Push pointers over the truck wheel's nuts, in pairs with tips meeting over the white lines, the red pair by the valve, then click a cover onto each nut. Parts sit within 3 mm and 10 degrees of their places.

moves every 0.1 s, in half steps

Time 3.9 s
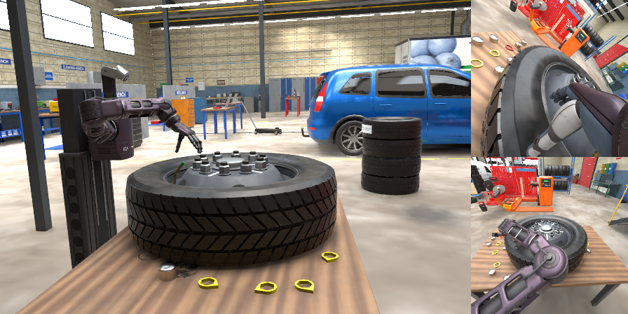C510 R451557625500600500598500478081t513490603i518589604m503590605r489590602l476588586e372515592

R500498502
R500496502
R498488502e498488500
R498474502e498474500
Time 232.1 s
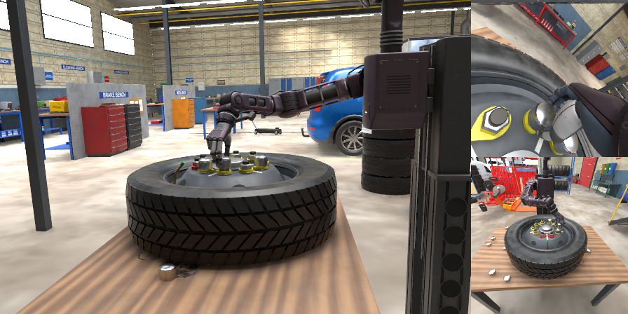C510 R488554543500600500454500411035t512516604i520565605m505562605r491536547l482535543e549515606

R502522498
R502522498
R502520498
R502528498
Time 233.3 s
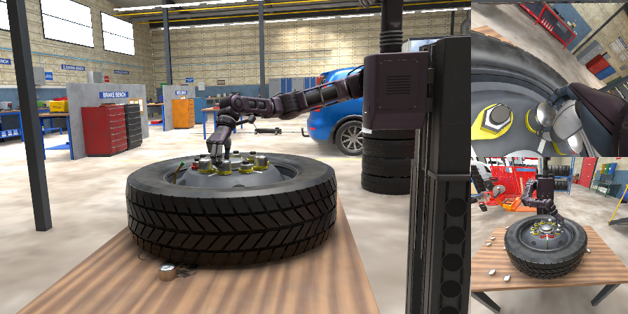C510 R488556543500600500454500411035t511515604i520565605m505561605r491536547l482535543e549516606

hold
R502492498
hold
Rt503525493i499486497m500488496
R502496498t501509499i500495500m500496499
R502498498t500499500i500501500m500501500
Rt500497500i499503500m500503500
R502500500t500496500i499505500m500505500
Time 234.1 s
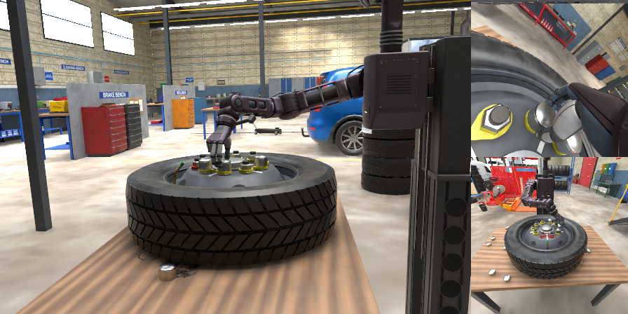C510 R488555543500600500454499411041t512512605i520567605m505564605r491536547l482535543e549516606

Rt500490500i499511500m500511500r500500501l500499501
Rt501493500i500507500m500508500r501497503l500498505
Rt501496500i500501500r500499504
Rt501500500r500499503l500500502
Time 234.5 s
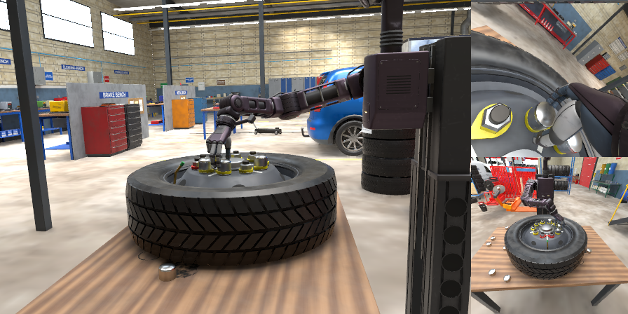C510 R488555543500600500454500411056t512505605i520574605m505572605r492534550l482533547e549516606

Rt500501500l500500501
R502492498t500501500r500500502l501500501
R502478498l501499502
R512468510500502500500r500500502l500500501
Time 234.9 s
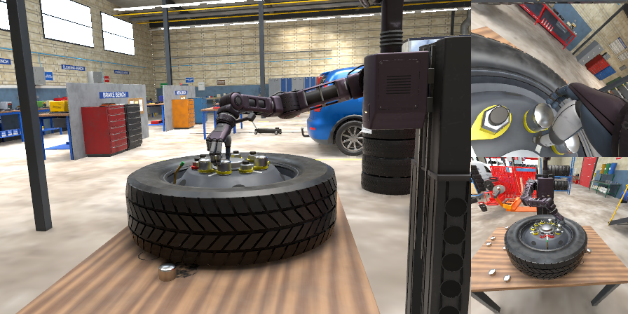C510 R488553543500600500454500411054t512506605i520572606m505572605r492534553l482533549e549515606

R528468532500508500500r500500502l500500501
R545476560500514500500l500500501e527494584
R559482579500518500500e541494604
R567488589500520498500t500498500i500503500m500503500r500500501
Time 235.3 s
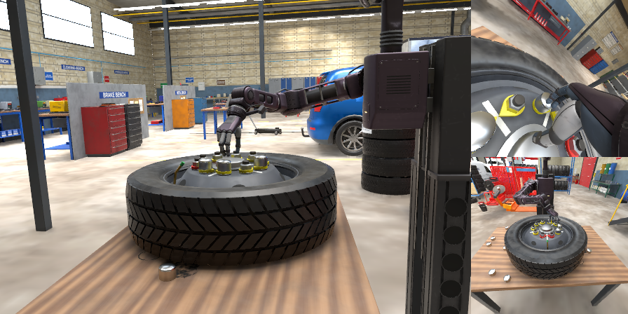C510 R496548554499600500447499415054t512506605i520572606m505573605r492534555l482533550e554514621

R571494591500520498500
R571496591500520498500t500498500
R571498593500520498500
R571498591500520498500
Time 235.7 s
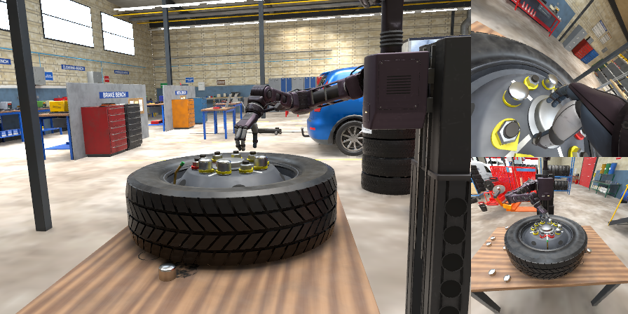C510 R511547575499600499434499425059t512504605i520575606m505575605r492534555l482533550e567514641

R573500591500522498500
R573500589500522498500
R573502589500522498500
R575502589500522498500
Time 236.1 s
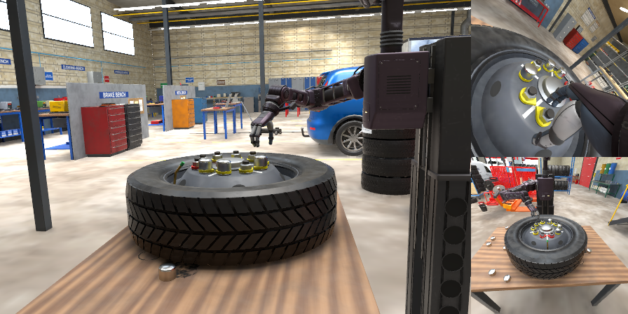C510 R526548594499600499423499436059t512504605i520575606m505575605r492534555l482533550e587512656

R575502587500522498500
R577502587502522498500
R577504585502522498500
R577506583500522498500
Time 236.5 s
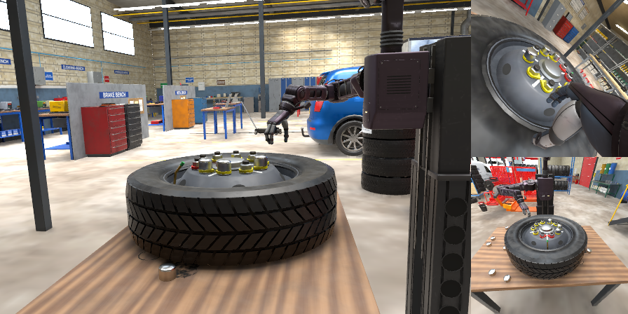C510 R541548612500600499414499449059t512504605i520575606m505575605r492534555l482533550e611505665

R577508583500524500500
R577512585502524500500
R577516583502524500500
R575522583500524498500e600436479
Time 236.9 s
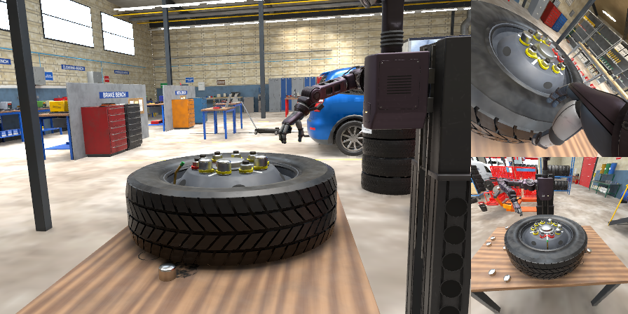C510 R557551629499600500407499464059t512504605i520575606m505575605r492534555l482533550e634491665

R573530583500526498500
R571538583500526500500
R569544581502526500500
R567550577502524498500
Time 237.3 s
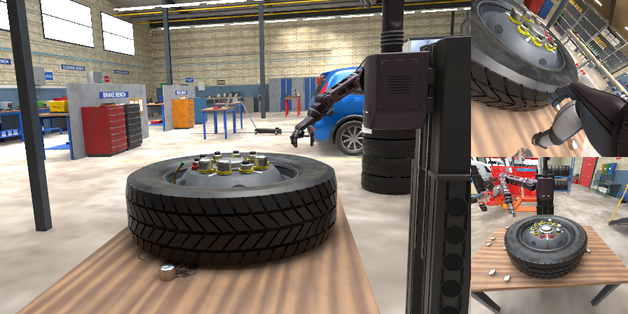C510 R571559646499600500402499482059t512504605i520575606m505575605r492534555l482533550e649481660

R563556575502524498500
R561562573500526498500e514498494
R557566569500526500500
R555570569502524500500
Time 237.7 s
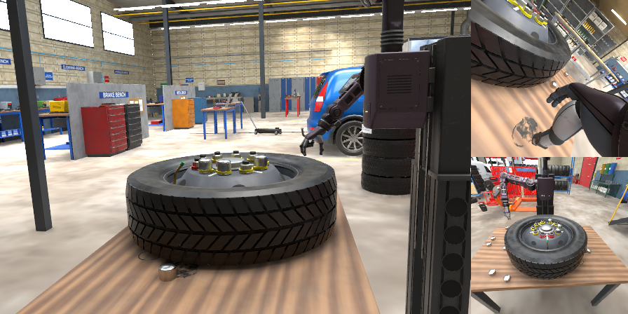C510 R584572661499600500400499499059t512504605i520575606m505575605r492534555l482533550e652479658

R555574567502524500500
R551576564500522498500
R551582564500522498500
R543578554502520498500
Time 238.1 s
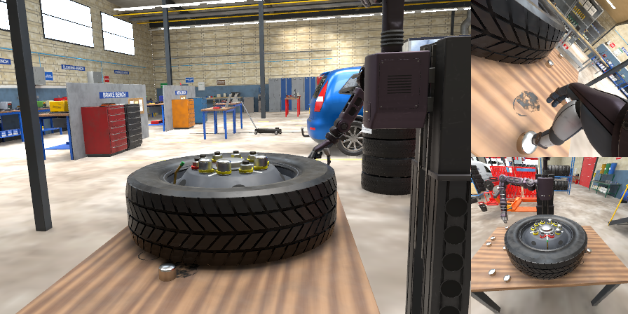C510 R594588675500600499401500515059t512504605i520575606m505575605r492534555l482533550e648485661

R530570542502516500500
R520556528502510500500
R512542514
R504528506
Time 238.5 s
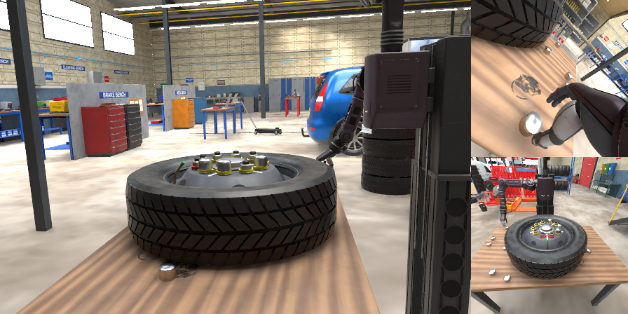C510 R598599680499600500402500521059t512504605i520575606m505575605r492534555l482533550e642493663

R500518500
R500510498
R498504498500502500500
R498500498
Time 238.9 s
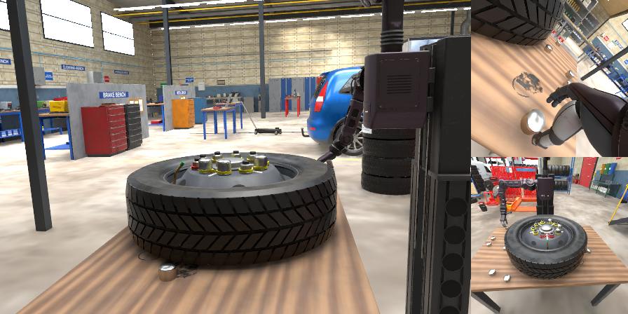C510 R598601680500600500402500521059t512504605i520575606m505575605r492534555l482533550e640495664

hold
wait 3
R496498496
hold
hold
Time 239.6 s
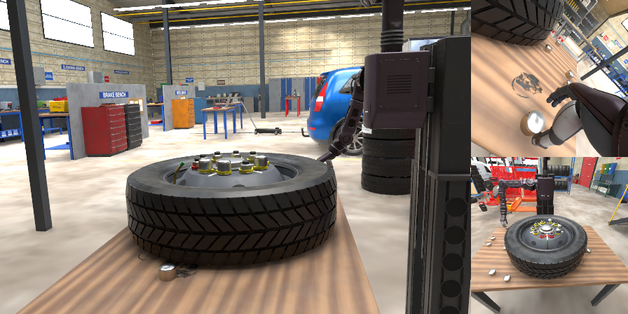C510 R598601680500600500402500521059t512504605i520575606m505575605r492534555l482533550e640495664

hold
R498510498
R498522498
R496532498
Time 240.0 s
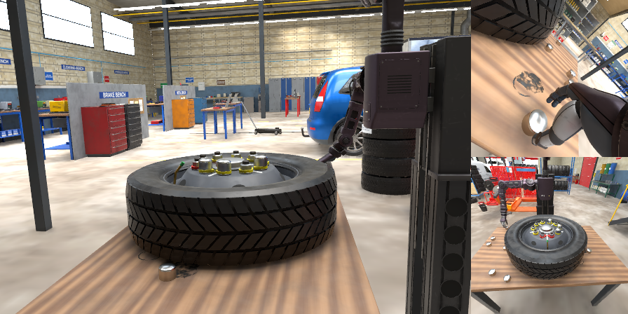C510 R598603680500600500402500521059t512504605i520575606m505575605r492534555l482533550e638496664

R498534498502500498500
R498530498
R500524498t500505500i500495500m500494500
R500516498500500500500t500511500i500489500m500488500
